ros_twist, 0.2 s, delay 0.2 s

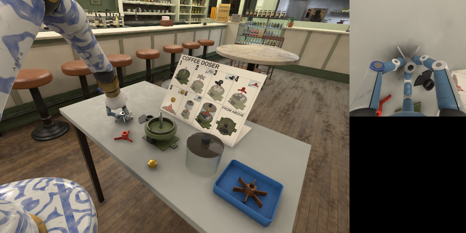R 471 397 848, 27 27 -93, 94 -27 20, 24, tips 0 -18 146, 19 10 146, -17 10 146. Base. Camera 220 -279 1280, 55 65 -53, 78 -62 4

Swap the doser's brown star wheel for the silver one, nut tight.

twist: {linear: {x: 0.017, y: -0.068, z: 0.207}, angular: {x: -0.01, y: 0.03, z: -0.43}}
gripper: {position: 0.009}
thumb: {thumb_x: 0.000, thumb_y: 0.000, thumb_z: 0.000}
index: {index_x: 0.000, index_y: 0.000, index_z: 0.000}
middle: {middle_x: 0.008, middle_y: 0.000, middle_z: -0.004}
cmd_vel: {linear: {x: 0.000, y: 0.000}, angular: {z: 0.00}}
